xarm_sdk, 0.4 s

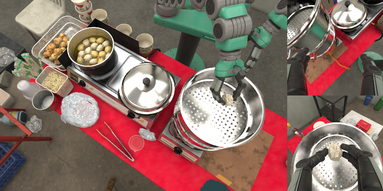R 750 244 511, 55 39 -74, 57 -82 0, 29, tips 0 -24 146, 12 21 147, -12 23 147. L 497 258 413, 48 -34 -81, -80 -54 -24, 126, tips 0 75 145, 12 -74 147, -12 -74 147. Camera 1058 78 1135, -31 -17 -94, -40 92 -4
right.set_servo_cartesian([750.1, 244.0, 511.1, 180.0, -42.2, 35.1])
right.set_gripper_position(198)
right.move_thumb(0.0, -24.4, 146.2)
right.move_index(11.5, 21.3, 147.1)
right.move_middle(-11.5, 22.8, 147.4)
left.set_servo_cartesian([497.1, 258.3, 413.3, -163.2, -32.4, -65.2])
left.set_gripper_position(850)
left.move_thumb(0.0, 75.2, 145.4)
left.move_index(11.5, -74.1, 146.5)
left.move_middle(-11.5, -74.1, 146.5)

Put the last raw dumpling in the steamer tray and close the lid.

right.set_servo_cartesian([756.6, 248.0, 451.9, 180.0, -42.2, 35.1])
right.set_gripper_position(96)
right.move_thumb(0.0, -21.9, 145.7)
right.move_index(11.5, 19.5, 146.5)
right.move_middle(-11.5, 19.2, 146.0)
